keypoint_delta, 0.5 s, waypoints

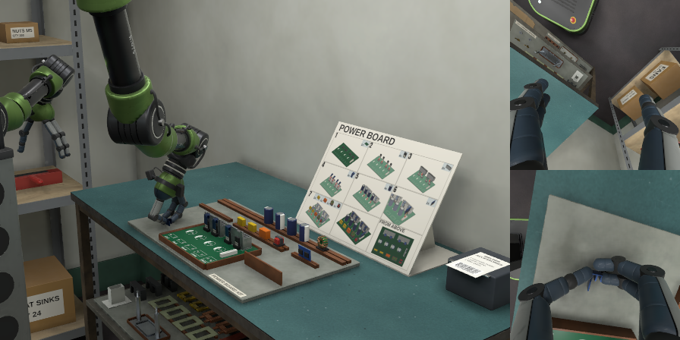R -238 639 1698, -13 96 23, 57 -11 81, 5, tips 0 -12 130, 12 7 130, -12 14 131. L -603 479 1854, 0 100 0, -94 0 35, 126, tips 0 75 145, 12 -74 147, -12 -74 147. Base. Camera 654, 0 28 96, 100 0 0

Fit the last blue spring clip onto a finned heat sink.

R496489492508496523505495513t500503499i500500500m500496498 L500500500 B500500500
